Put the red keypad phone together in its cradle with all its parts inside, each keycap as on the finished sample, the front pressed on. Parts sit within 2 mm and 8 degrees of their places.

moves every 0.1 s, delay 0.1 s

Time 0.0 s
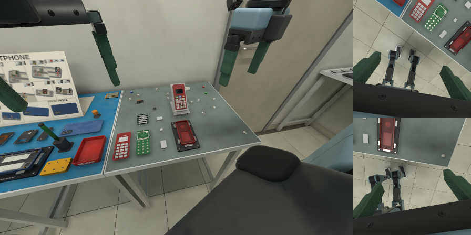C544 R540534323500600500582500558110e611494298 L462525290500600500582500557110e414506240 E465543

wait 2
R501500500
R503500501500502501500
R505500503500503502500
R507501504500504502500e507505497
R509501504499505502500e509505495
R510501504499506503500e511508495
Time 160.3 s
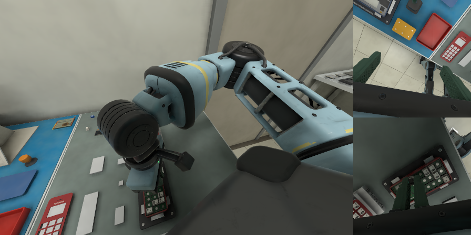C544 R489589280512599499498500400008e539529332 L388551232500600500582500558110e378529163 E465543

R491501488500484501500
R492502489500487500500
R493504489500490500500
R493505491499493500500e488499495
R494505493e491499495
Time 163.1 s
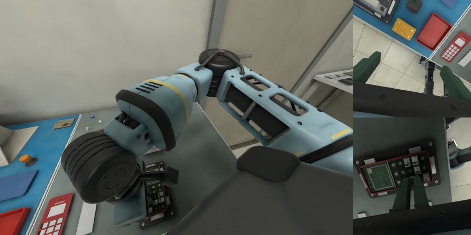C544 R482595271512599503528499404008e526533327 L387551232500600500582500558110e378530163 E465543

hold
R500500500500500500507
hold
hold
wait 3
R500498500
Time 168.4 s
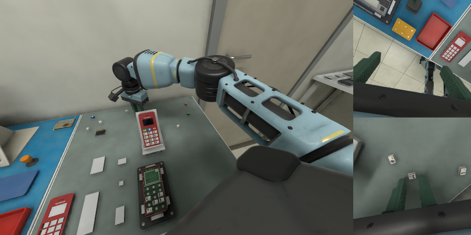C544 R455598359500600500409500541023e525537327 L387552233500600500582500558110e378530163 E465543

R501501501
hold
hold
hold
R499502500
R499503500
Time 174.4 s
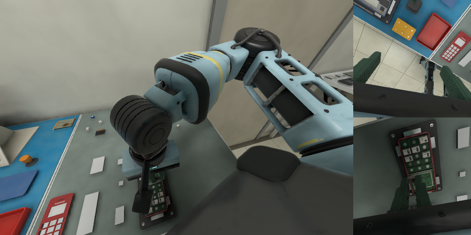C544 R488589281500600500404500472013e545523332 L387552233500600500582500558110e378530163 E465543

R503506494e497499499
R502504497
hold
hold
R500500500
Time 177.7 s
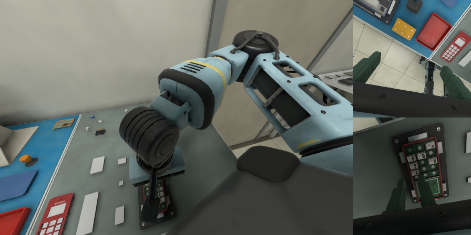C544 R491592281500600500403500474023e547524333 L387551232500600500582500558110e378529163 E465543

R520497533500507500500e542501503
R523497535500508500500e545501500
R524497535500508500500e546503498
R524498535500508499500
R522497536501508499500
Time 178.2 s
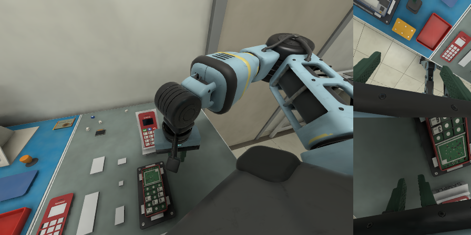C544 R502590298499600499401499487023e570526334 L387552233500600500582500557110e378530163 E465543

R519498537501508500500
R515499539500508500500
R511501540500509500500
R508502541500508500500e514504496
R508502542501508499500e510502497
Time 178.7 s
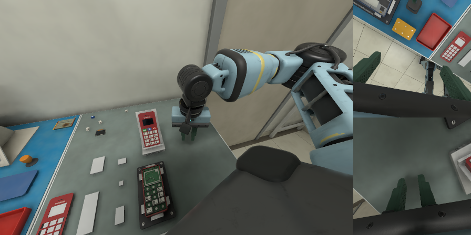C544 R511590319499600499400499503023e588531331 L387552233500600500582500558110e378530163 E465543

R508501544501508499500e507502498
R507502542500508500500e504503499 Le500503501
R505502543500507501500e500502500
R505503543501506500500 Le499503501
R505502542501505500500
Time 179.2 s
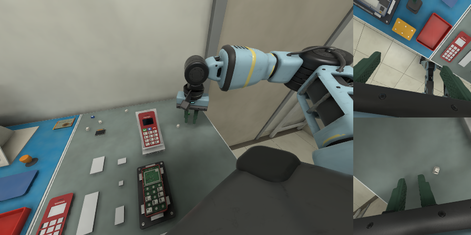C544 R515591342500600499402500517023e591532330 L387552233500600500582500558110e378530163 E465543

R503505538
R500506533501502500500
R499509526
R499511518
R499511512
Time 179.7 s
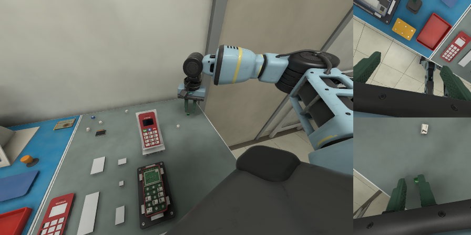C544 R516594361500600500403500523023e587534332 L387553233500600500582500558110e378531164 E465543

R500510506
R500507503
R500504501
R500502500
R500501500
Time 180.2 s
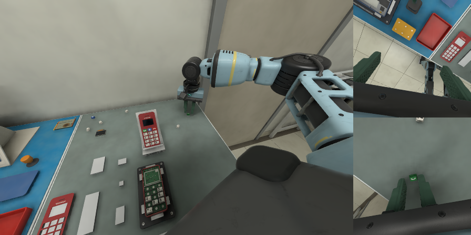C544 R516599365500600500403500523023e586536332 L387553233500600500582500558110e378531164 E465543

hold
hold
R500502500
R499503500
R499505501
R499505501
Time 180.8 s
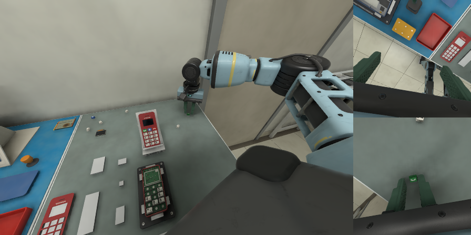C544 R516600365500600500403500523023e585537332 L387553233500600500582500558110e378531164 E465543

R499505501
R499503500
R499502500
hold
hold
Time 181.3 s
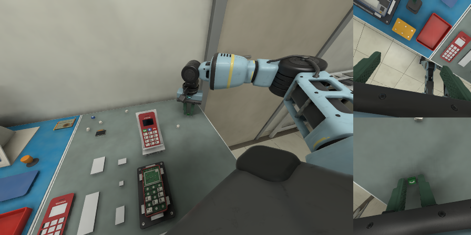C544 R515602365500600500403500523023e585538333 L387553233500600500582500558110e378531164 E465543

hold
R500499500500500500496
hold
R500500500500500500496
hold
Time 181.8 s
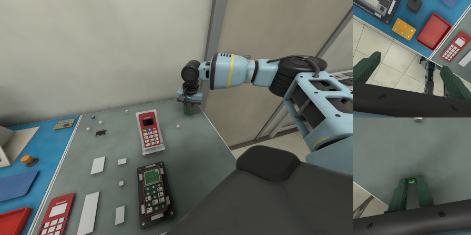C544 R515602365500600500403500523015e585538333 L387553233500600500582500558110e378531164 E465543

R500500500500500500496
hold
R500500500500500500497
hold
R500500500500500500497
R500500500500500500497
R500500500500500500497
hold
R500500500500500500497
R500499500
R500497500
R500494498500502500500
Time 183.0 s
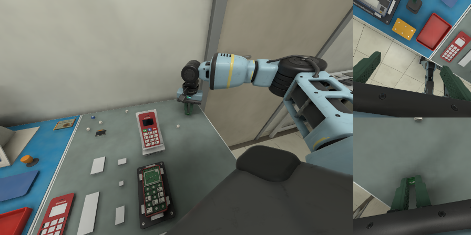C544 R515602365500600500403500523013e585538333 L387553233500600500582500558110e378531164 E465543

R500490494500504500500e503493499
R500487490500507500500e504491498 Le500501500
R500485486500511500500
R500485482499514500500
R499487479499516500500
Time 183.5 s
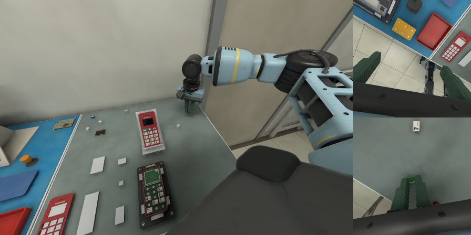C544 R515595360500600501407500536013e587534332 L387552233500600500582500558110e378530164 E465543

R498492478500517500500
R498497479500518500500
R498499480500518500500
R499499480499518500500
R500499480499518500500e503495498
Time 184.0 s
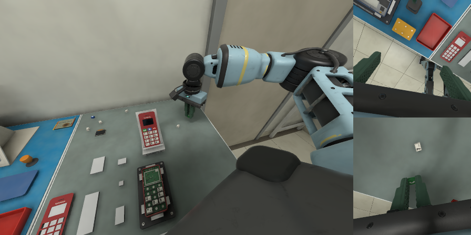C544 R515592349500600501423499564013e589533331 L387552233500600500582500558110e378530164 E465543

R499499479500517500500
R498498479500517500500
R498499479500518500500
R499499479500518500500
R499499480499518500500
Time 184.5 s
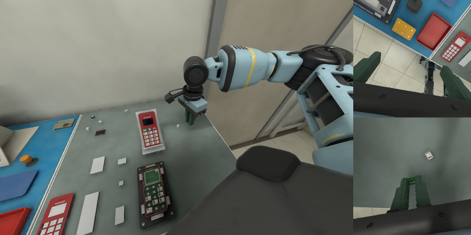C544 R514591337500600501448499586013e591531330 L387552233500600500582500558110e378530164 E465543

R499498480499518500500
R498498480500518500500
R498498480500517500500
R498499479499517500500e496494500
R498499479499518500500
